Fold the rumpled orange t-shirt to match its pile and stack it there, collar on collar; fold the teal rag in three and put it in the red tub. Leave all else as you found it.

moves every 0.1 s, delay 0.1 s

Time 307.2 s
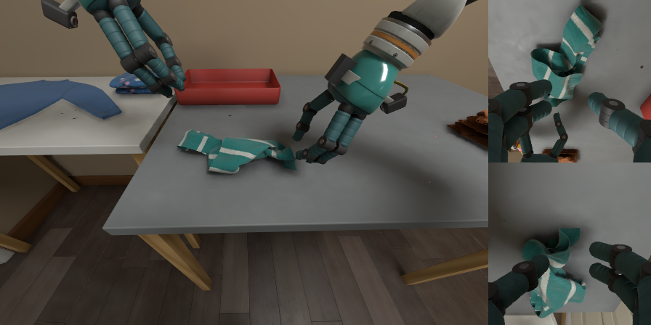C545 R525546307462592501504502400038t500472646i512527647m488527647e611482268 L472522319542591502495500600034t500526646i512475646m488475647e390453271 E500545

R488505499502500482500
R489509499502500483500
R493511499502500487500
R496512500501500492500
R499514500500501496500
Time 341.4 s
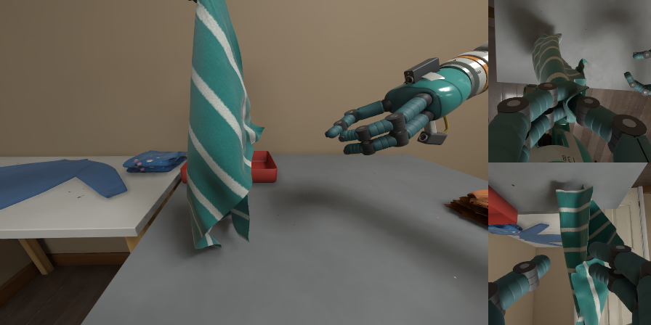C522 R539514314413550504498504400036t500473645i512526647m488526647e626495247 L488471312521598503597479513000t500504646i512499646m488494648e414433273 E500522

R493494503499494499500 L501499503500510500500
R491492503499493499500 L502499503500513500500
R491491503500492498500 L502499503500514501500
R491490503500492498500 L502498503500515501500
R491491503499492498500 L502498503501514500500
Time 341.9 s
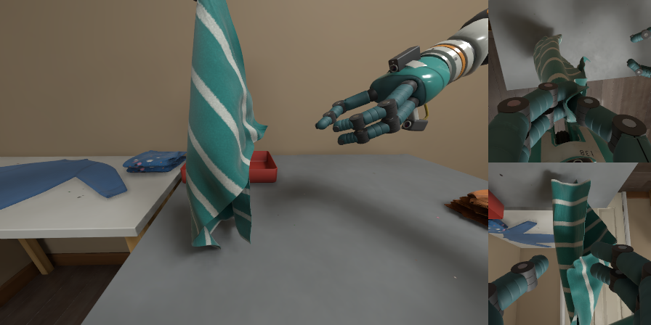C522 R535510315415552492511504401040t500471645i512528647m488528647e621494254 L489471313520598498598480491000t500504646i512499646m488494648e417434274 E500522

R491491503499492499500 L502499503501514500500
R491490503500492499500 L502499504500514501500
R491491502500492498500 L502499504500514501500
R490491503500492498500 L503498503500515500500
R490491503500492498500 L502498503501514500500
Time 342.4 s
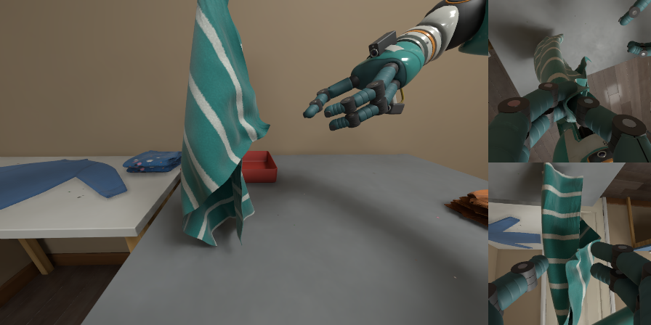C522 R530505316419554479526502404040t500471645i512528647m488528647e613491263 L491470315518598493592481465000t500504646i512499646m488494648e422436276 E500522

R490490503500492498500 L502499503501514501500
R491490503499492499500 L502499503500514501500
R491491503499492499500e482488515 L503498503500514500500
R491491503500492498500 L503498503501514500500
R492492502500493498500 L501499502501512501500
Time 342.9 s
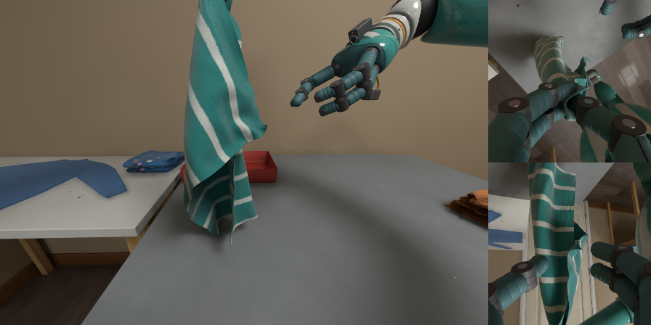C522 R525500318425556466541500409040t500471645i512528647m488528647e603487272 L492469316515598490579482442000t500504646i512499646m488494648e427437278 E500522

R494496501500495499500 L501500502500508501500
R497497500 L501500501500504500500
R500498500
R501500500500500500500
R500500500
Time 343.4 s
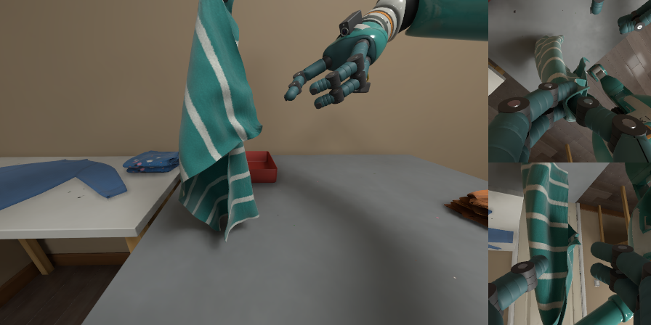C522 R523498318427557462546500411040t500471645i512528647m488528647e598484276 L492469317513598488573483434000t500504646i512499646m488494648e430437279 E500522

hold
hold
hold
hold
hold
R495500497500499500500
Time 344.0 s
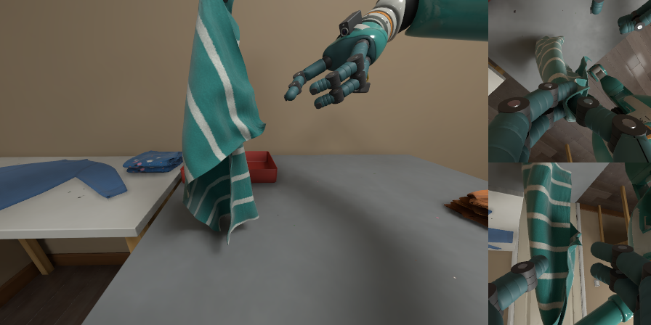C522 R523498318427557462547500411040t500471645i512528647m488528647e598484276 L492469317513598489573483434000t500504646i512499646m488494648e430437279 E500522

R490501494500498500500
R484501491500497500500
R480501489500497500500
R478502488500496500500
R479503488499496500500
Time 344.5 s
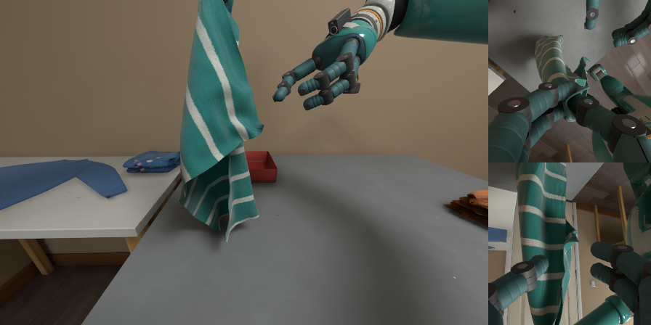C522 R517498314429557459550500413040t500471645i512528647m488528647e596485277 L492469317513598489573483434000t500504646i512499646m488494648e430437279 E500522

R480504488500497500500
R481505489500498500500e495503502
R482510489e496505501
R483513490e497508499 L500499500
R487513492
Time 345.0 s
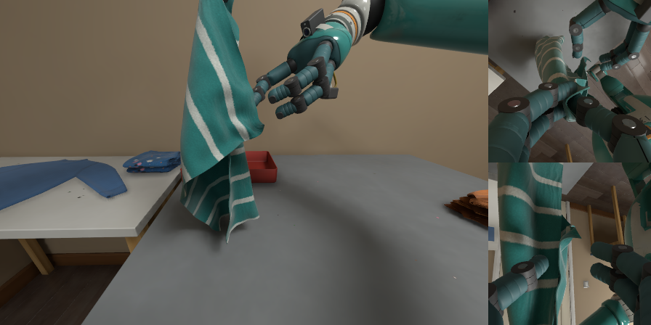C522 R505502307431557455554500416040t500471645i512528647m488528647e592489278 L492469317513598489573483434000t500504646i512499646m488494648e430437278 E500522

R491510495
R495506498
hold
hold
hold
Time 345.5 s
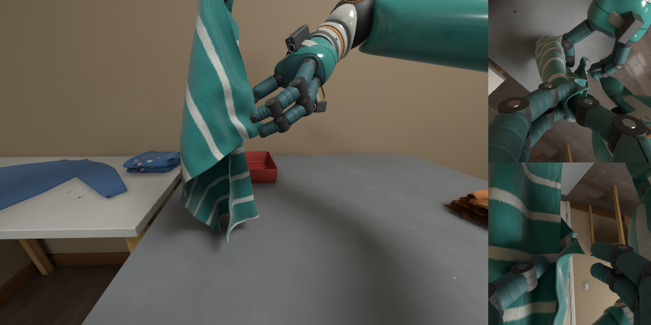C522 R501506305431557455554500416040t500471645i512528647m488528647e591491278 L492469317513598489573483434000t500504646i512499646m488494648e430437278 E500522

R500500499t500505500i500495500m500495500
R499500499
Ri500495500m500495500
R498500499t500505500i500495500m500495500
R498500499t500505500i500495500m500495500
R498501499i500495500m500495500
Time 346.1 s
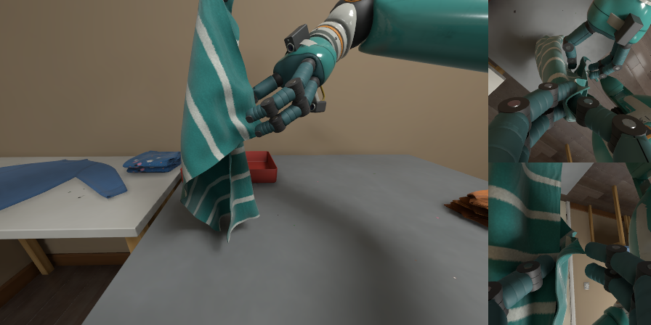C522 R501506305431557455554500416028t500477645i512522647m488522647e591491278 L492469317513598489573483434000t500504646i512499646m488494648e430437278 E500522

Rt500505500i500495500m500495500
R498500499t500504500i500495500m500495500
Rt500504500i500495500m500495500
R498500500t500504500i500495500m500495500
Rt500504500i500495500m500495500
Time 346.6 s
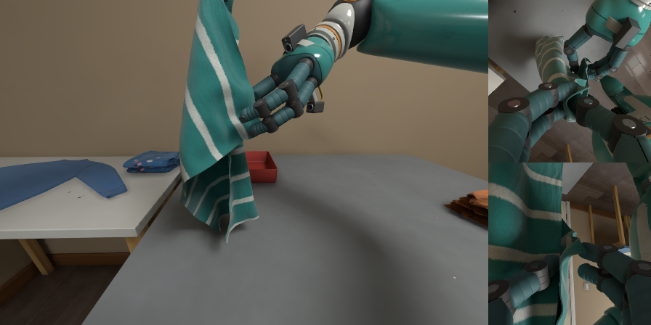C522 R500506304431557455554500416014t500484645i512515647m488515647e590491278 L492469317513598489573483434000t500504646i512499646m488494648e430437278 E500522

Rt500504500i500495500m500494500
Rt500505500i500495500m500494500
Ri500495500m500494500
Rt500505500i500495500m500494500
Rt500505500i500495500m500494500
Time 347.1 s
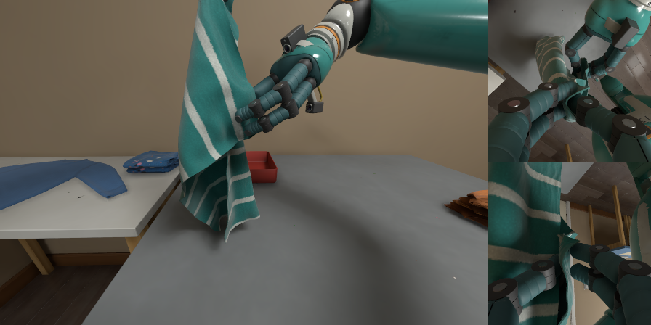C522 R500506305431557455554500416000t500490645i512508647m488507647e590491278 L492469317513598489573483434000t500504646i512499646m488494648e430437278 E500522

Ri500494500m500494500
Rt500505500i500494500m500495499
Rt500506499
Rt500514493i500489494m500488494
Rt500526485i500479488m500478488
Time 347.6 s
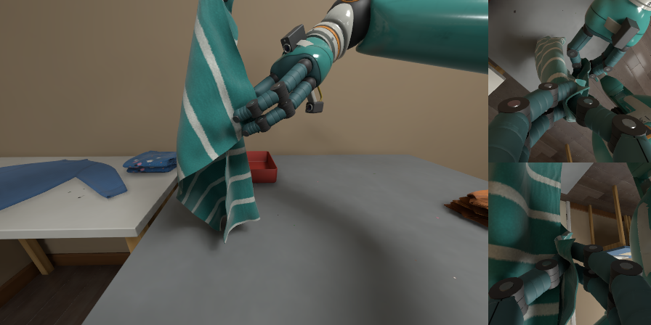C522 R500506305431557455554500416000t500492647i512505649m488504648e590491278 L492469317513598489573483434000t500504646i512499646m488494648e430437278 E500522

Rt500534476i500471482m500471482
Ri500473483
Rt500532478
hold
hold
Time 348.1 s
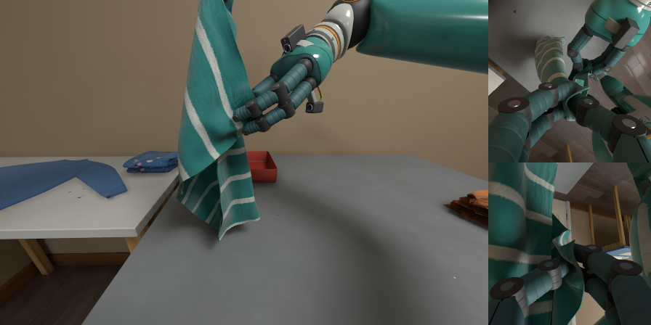C522 R500506305431557455554500416000t500495645i512503647m488502647e590491278 L492469317513598489573483434000t500504646i512499646m488494648e430437278 E500522

hold
hold
hold
hold
hold
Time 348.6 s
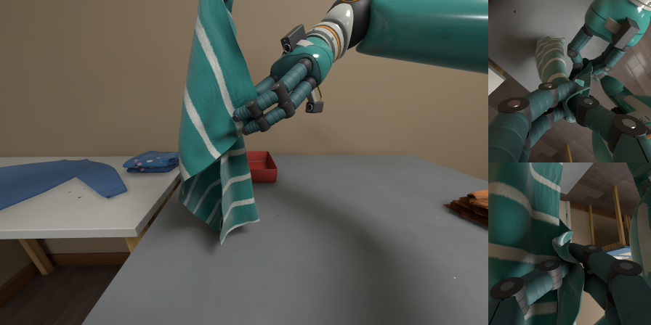C522 R500506305431557455554500416000t500495645i512503647m488502647e590491278 L492469317513598489573483434000t500504646i512499646m488494648e430437278 E500522

hold
hold
hold
hold
Rt500530479
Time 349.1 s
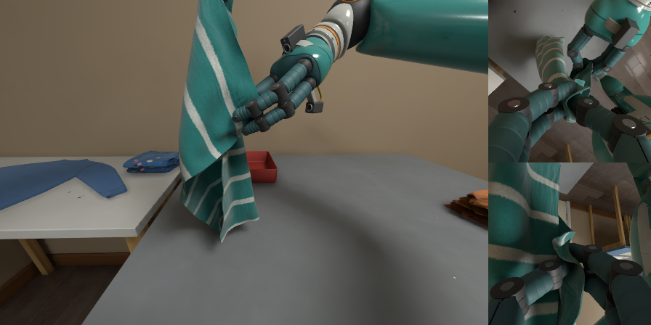C522 R500506305431557455554500416000t500496645i512503647m488502648e590491278 L492469317513598489573483434000t500504646i512499646m488494648e430437278 E500522

hold
hold
hold
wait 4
R501498501501501499500 L499500501500497500500
R503496503502502498500 L497500501500493500500
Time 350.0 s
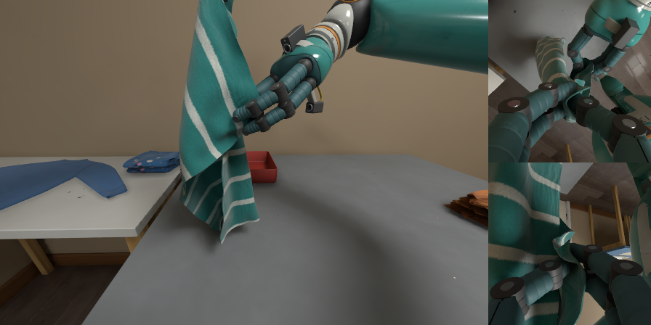C522 R500506305431557455554500416000t500496645i512503647m488502648e590491278 L492469317513598489573483434000t500504646i512499646m488494648e430437278 E500522

R504494505502503498500 L495499502499488500500
R505492506503504497500 L494499503499485499500
R505491507504504496500 L495499503500484499500
R505491507504504496500 L494499502500484500500e490495495
R505492507503504496500 L494498503500483500500
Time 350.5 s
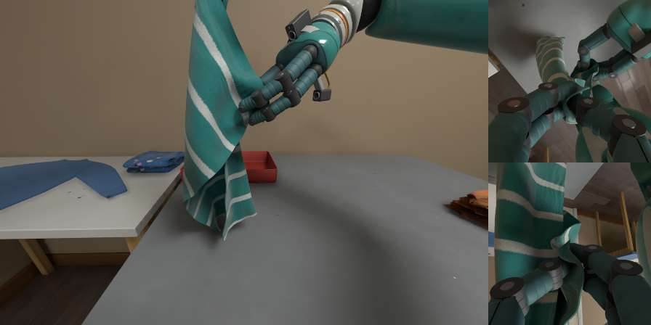C522 R502503307432563462549501413000t500496645i512503647m488502648e592487278 L490469318516598491586481452000t500504646i512499646m488494648e426436278 E500522

R505491507503504496500 L495498503500483499500
R505492507503505496500 L494500503499484499500
R505491507503505497500 L494500503499484499500
R505490508503504497500 L494499504500483500500
R504490508504504496500 L494499504500483500500
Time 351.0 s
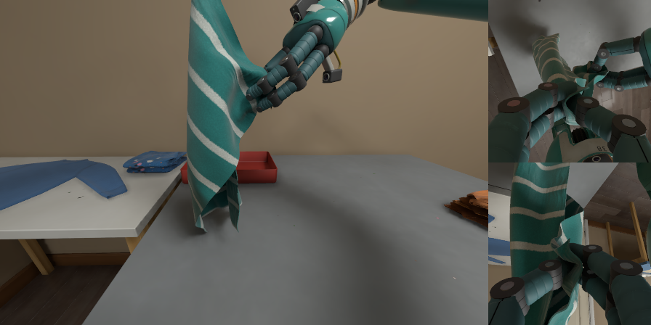C522 R505499312434569472542503409000t500496645i512503647m488502648e594482278 L487469320520598496596480481000t500504646i512499646m488494648e421435276 E500522

R504491507504504496500 L494500504500484499500
R504491507504504496500 L494500504500484499500
R503491508504505495500 L494500503500484499500
R503490508506505495500e502483500 L494500504500484499500
R503489508506505495500 L494500505500483499500
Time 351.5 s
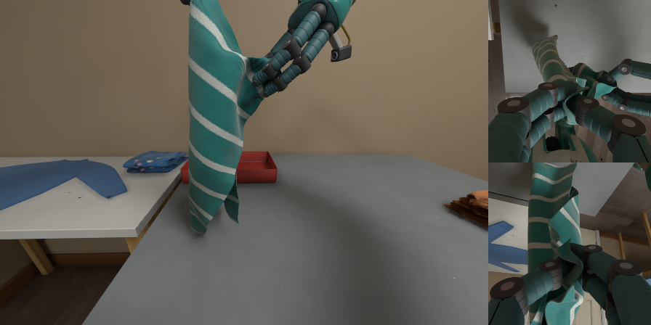C522 R507494316438576483535507407000t500496644i512503647m488503648e594476278 L484468322521598502597479511000t500503646i512499646m488494648e417434274 E500522

R503489508506505495500 L494500504501483499500
R503490508506505494500 L494500505501484499500
R502490508506505494500 L493500505501484499500
R502489508506505494500 L494500505501484499500
R503489509506505495500 L494499505500484499500
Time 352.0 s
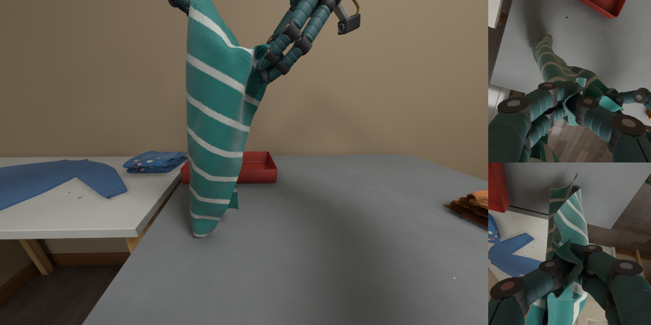C522 R509488321446584499526515405000t500496644i512503647m488503648e594466278 L480469325521597511587476542000t500503646i512498646m488494648e413433271 E500522

R503489509506505495500 L494499505500484499500
R502490508506505494500 L494500505501484499500
R502490508506505494500 L494500505501484499500
R501490508506505494500 L495500505501484499500e498494496
R501491508506505494500 L496500505501484499500e499493496
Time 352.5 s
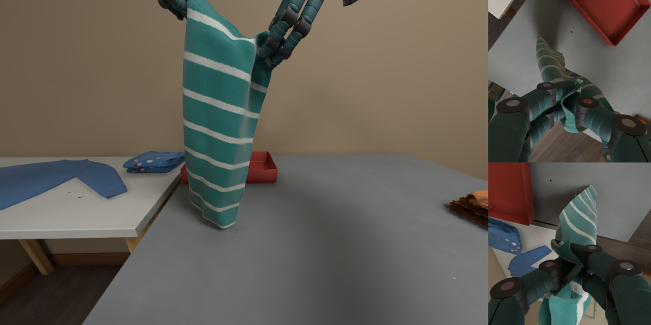C522 R510483326454588512520523405000t500496644i512503647m488502648e593460278 L477468328519597518572474564000t500503645i512497647m488495648e411432270 E500522

R501491508505505494500 L495500505501484499500
R501490508504505494500 L495500506501483499500
R501491508503505493500 L496500505501483499500
R500491507503506492500 L497501505501484500500
R500491507503506492500 L496501506502484500500
